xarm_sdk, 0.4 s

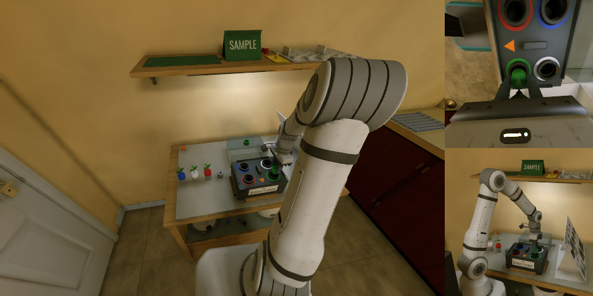R 460 -165 177, 1 -1 -100, 99 12 1, 34. Base. Camera 7 142 750, 73 -7 -68, -10 -100 0
arm.set_servo_cartesian([459.7, -165.0, 177.0, 179.4, 0.6, 97.0])
arm.set_gripper_position(261)
base.move(0.0, 0.0, 0.0)

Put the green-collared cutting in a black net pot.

arm.set_servo_cartesian([459.9, -165.1, 146.7, 179.4, 0.6, 97.0])
arm.set_gripper_position(253)
base.move(0.1, 0.0, 0.0)
